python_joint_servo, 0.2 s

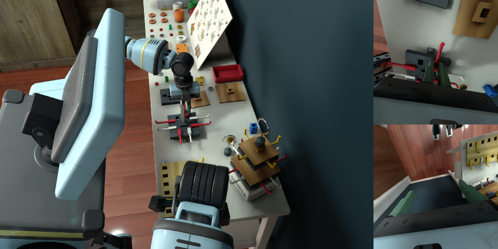R joints 153 44 -95 112 -56 99 -110, 388 -189 1182, 0 0 -100, 0 100 0, 110. L joints 118 82 -102 107 97 -77 -66, 421 438 909, 0 -17 -98, 100 1 0, 11. Torso joints 427. Base. Camera 342 -451 1837, 6 66 -75, 99 -13 -3
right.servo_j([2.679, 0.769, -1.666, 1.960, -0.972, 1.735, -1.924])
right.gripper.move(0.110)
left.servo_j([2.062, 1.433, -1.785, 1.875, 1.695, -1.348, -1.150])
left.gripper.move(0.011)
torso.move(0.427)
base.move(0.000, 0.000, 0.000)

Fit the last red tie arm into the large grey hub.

left.servo_j([2.052, 1.432, -1.789, 1.874, 1.689, -1.335, -1.152])
left.gripper.move(0.000)
